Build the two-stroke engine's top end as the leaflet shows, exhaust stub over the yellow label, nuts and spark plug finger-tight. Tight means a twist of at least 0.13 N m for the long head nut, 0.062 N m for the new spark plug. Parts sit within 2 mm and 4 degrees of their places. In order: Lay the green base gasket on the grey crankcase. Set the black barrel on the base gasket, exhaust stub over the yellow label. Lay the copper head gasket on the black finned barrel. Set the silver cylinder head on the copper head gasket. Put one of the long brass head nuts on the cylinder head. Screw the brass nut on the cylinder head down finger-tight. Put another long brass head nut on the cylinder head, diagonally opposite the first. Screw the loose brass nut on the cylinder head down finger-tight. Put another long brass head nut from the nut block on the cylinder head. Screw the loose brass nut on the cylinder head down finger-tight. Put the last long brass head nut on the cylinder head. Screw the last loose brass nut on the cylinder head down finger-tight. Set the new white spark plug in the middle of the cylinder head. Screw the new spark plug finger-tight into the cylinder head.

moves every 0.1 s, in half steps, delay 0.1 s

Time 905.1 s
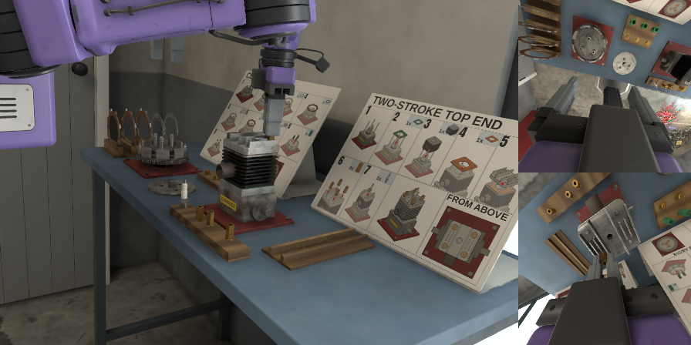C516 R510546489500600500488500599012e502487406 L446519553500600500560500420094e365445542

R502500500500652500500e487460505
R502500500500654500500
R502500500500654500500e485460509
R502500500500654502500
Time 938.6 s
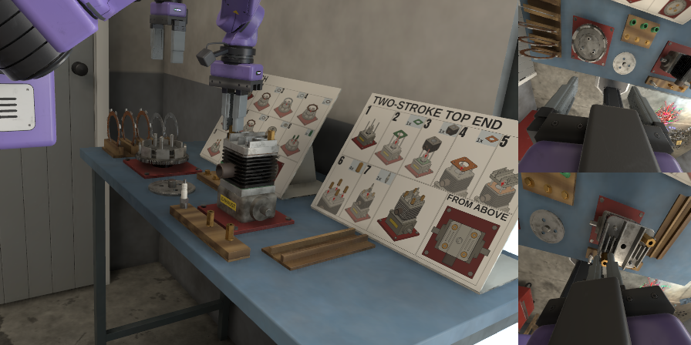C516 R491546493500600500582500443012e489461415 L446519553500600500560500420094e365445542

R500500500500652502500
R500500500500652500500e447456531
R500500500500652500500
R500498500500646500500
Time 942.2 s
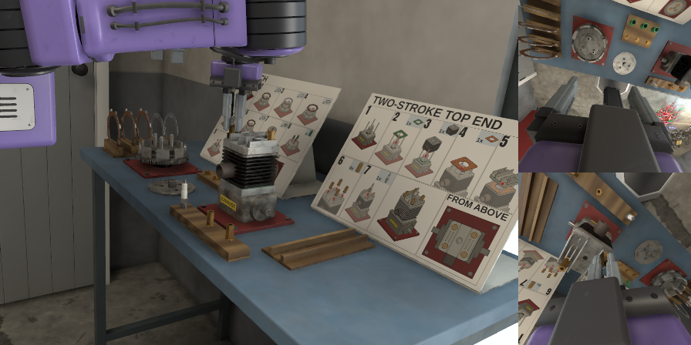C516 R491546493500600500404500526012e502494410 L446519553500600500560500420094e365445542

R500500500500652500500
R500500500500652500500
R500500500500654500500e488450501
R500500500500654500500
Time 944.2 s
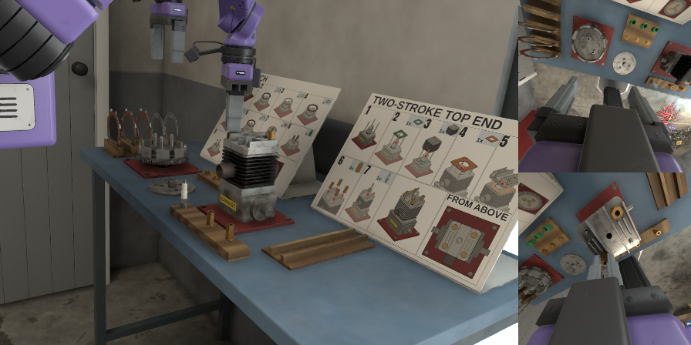C516 R491546493500600500508500400012e480453419 L446519553500600500560500420094e365445542

R500500500500590500500
R500500500500568500500
R500500500500542500500
R500500500500522500500
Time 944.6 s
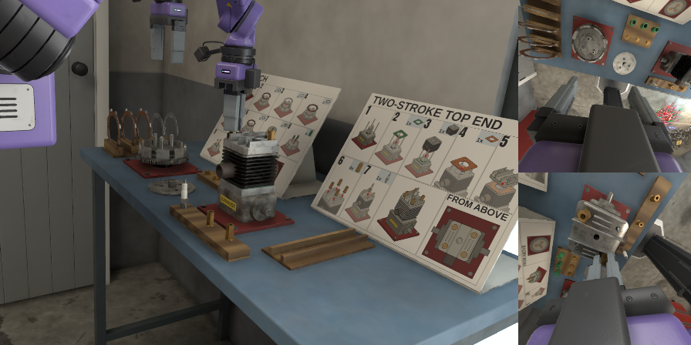C516 R491546493500600500459500409012e474448423 L446519553500600500560500420094e365445542

hold
hold
hold
R500500500500502500510
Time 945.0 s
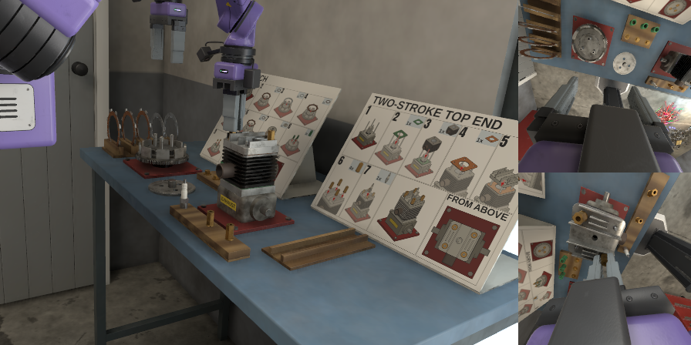C516 R491546493500600500454500411012e472448424 L446519553500600500560500420094e365445542

hold
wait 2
R500498500
R500488500
R498472498500494500506
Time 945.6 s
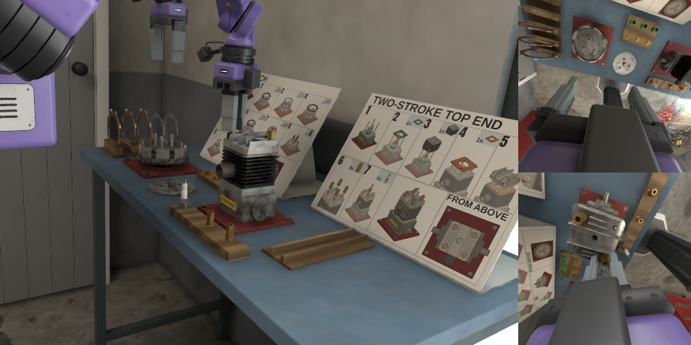C516 R491546493500600500453500411022e472448424 L446519553500600500560500420094e365445542

R495442485500464500500
R493418469500432500500e513486431
R487416448500412500500e520488408
R483434430500408500500e523496398
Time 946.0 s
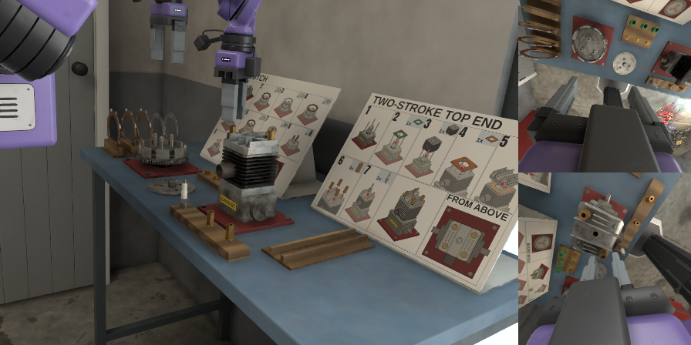C516 R490539491500600500468500405028e472446418 L446519553500600500560500420094e365445542

R480466418498410500500e525506396
R477496411498408500500e531518397
R475536409498400500500e542536404
R477570413498390500500e553554415
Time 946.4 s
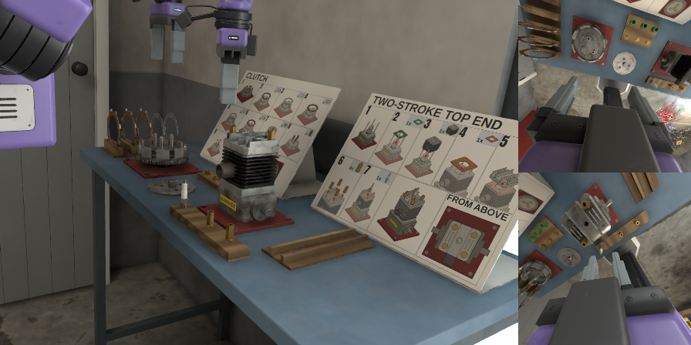C516 R487531479500600501519501402028e476446401 L446519552500600500560500420094e365445542

R481610428498376500500e566576440
R487636446498366500500e574590469
R493650471498364500500e574598500
R497648488500368500500e566596519
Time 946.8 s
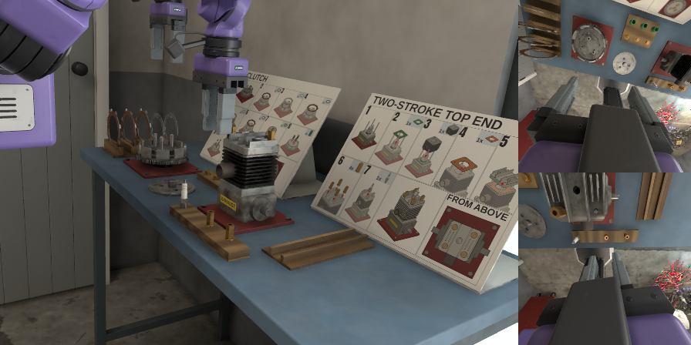C516 R484546467500600500576500435028e486457390 L446519552500600500560500420094e364445542

R500632498500388500500e556588526
R500612500500412500500e542572526
R500584500500446498500e528552523
R500560500
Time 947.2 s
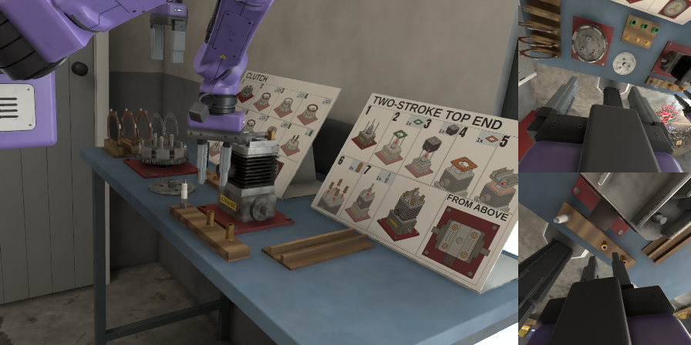C516 R484568465500600500600500497028e496471394 L446519553500600500560500420094e364445542

R500534500
R500516502502498500500
hold
hold
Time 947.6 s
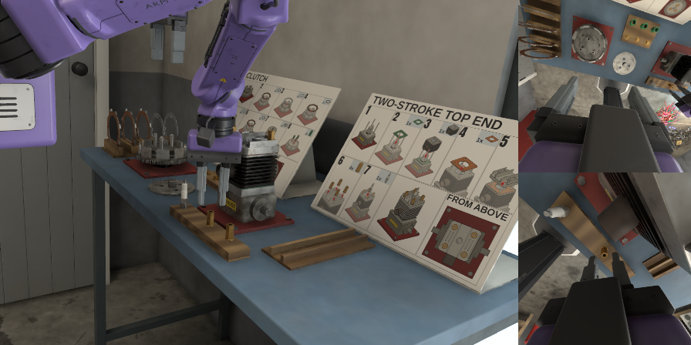C516 R484576465500600500600500508028e498476396 L446519553500600500560500420094e365445542

hold
hold
hold
R498512500500502500500
R498524500
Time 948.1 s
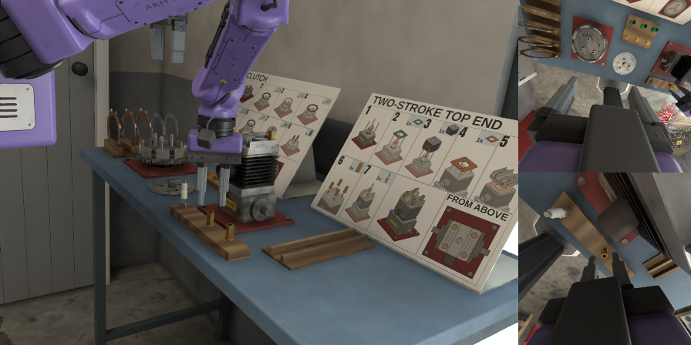C516 R484576465500600500600500509028e498476396 L446519553500600500560500420094e365445542

R498534498
R500534500
R500526498
R500514500
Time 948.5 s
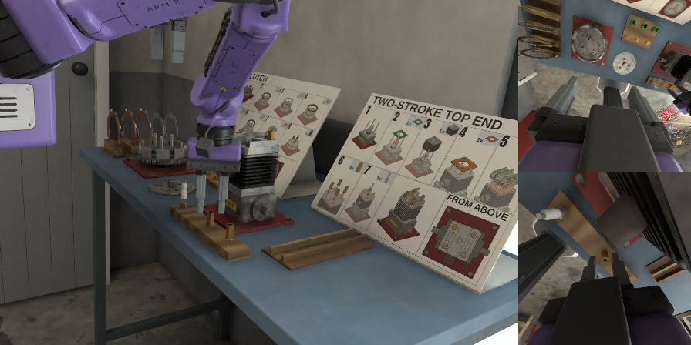C516 R484581465500600500600500508028e499478398 L446519553500600500560500420094e365445542

R500504500
hold
hold
R500500500500500500472
hold
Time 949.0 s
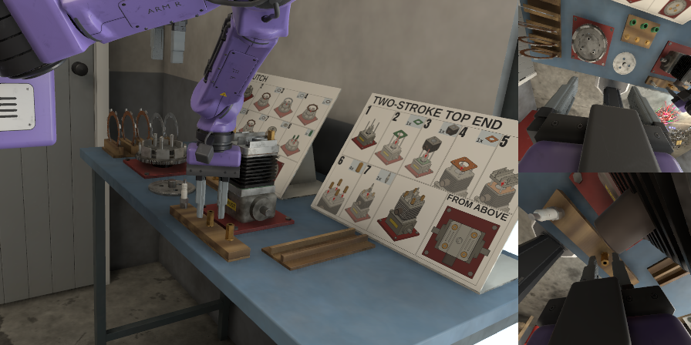C516 R484583465500600500600500508028e499478399 L446519553500600500560500420094e365445542

hold
hold
R500486500
R500464500
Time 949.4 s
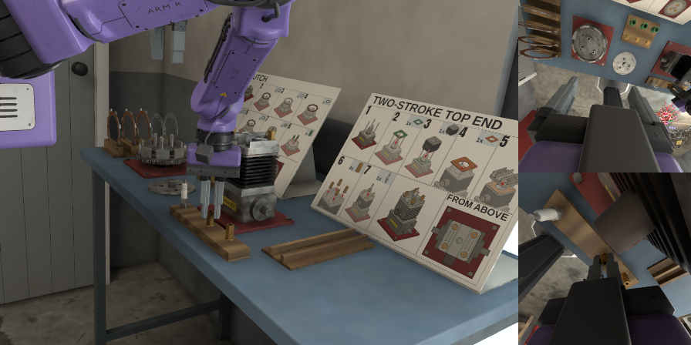C516 R484583465500600500600500508012e499478399 L446519553500600500560500420094e365445542

R498426498500476500500e487474467
R492388495498434500500e484470444
R487358491498392500500e481474430
R481344488498368500500e479476430
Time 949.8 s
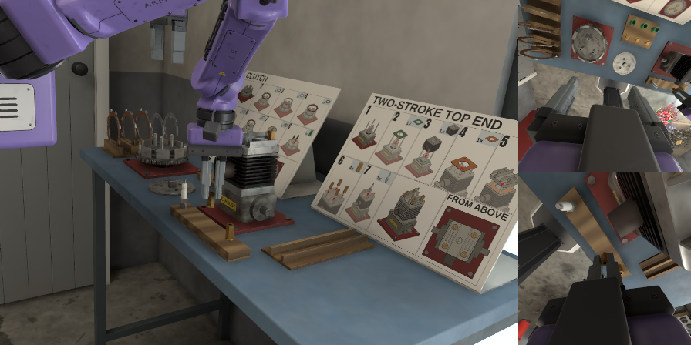C516 R483570465500600501596500527012e498475394 L446519553500600500560500420094e365445542

R483340488498360500500e478478437
R490340497498358500500e480480456
R505350511498362500500e486484478
R521368528498372500500
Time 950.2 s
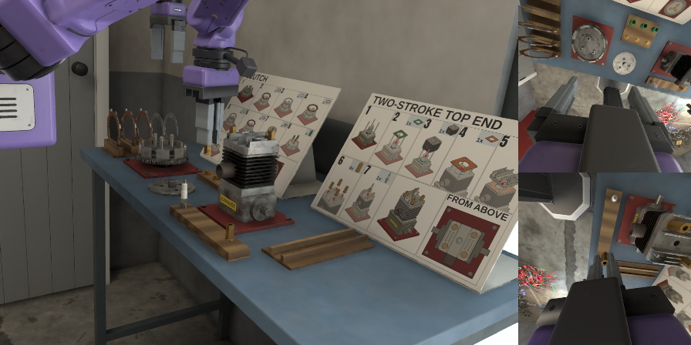C516 R481544463500600500550500587012e494471383 L446519552500600500560500420094e365445542

R540398542500386500500
R553430556500398500500
R560464560500408500500
R562494563500414500500
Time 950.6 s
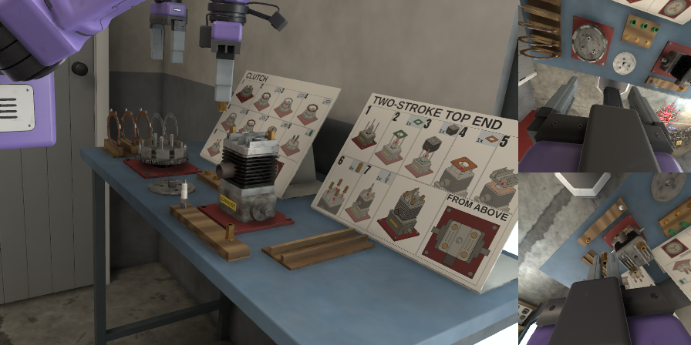C516 R487528470500600500487500599012e494469386 L446519553500600500560500420094e365445542

R557522556500420500500e527540555
R547546547502422500500
R535566534502430498500
R522580520502442498500
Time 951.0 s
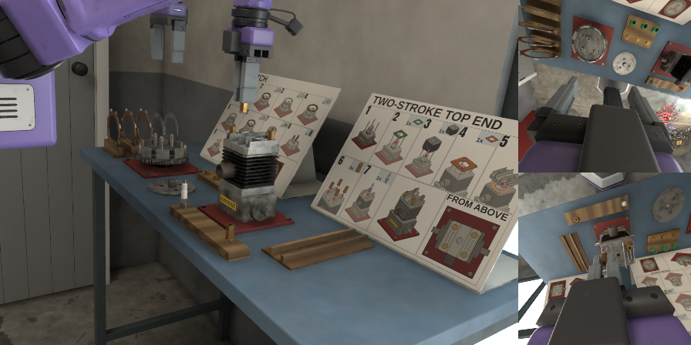C516 R496531479499600499445500583012e498474395 L446519553500600500560500420094e365445542

R511572511502460498500
hold
hold
R500506500500498500500
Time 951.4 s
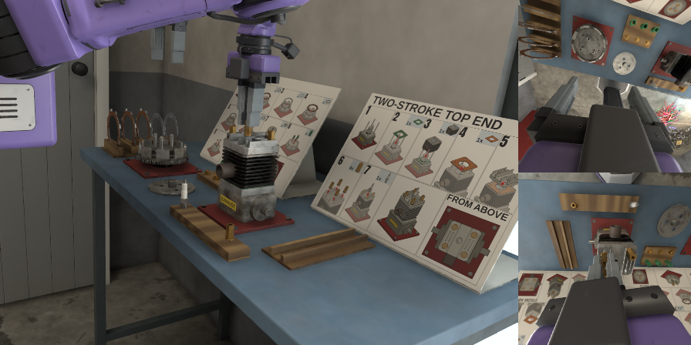C516 R498541481500600500428500569012e500482397 L446519553500600500560500420094e365445542

hold
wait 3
R500502500
R500506500
R500510500
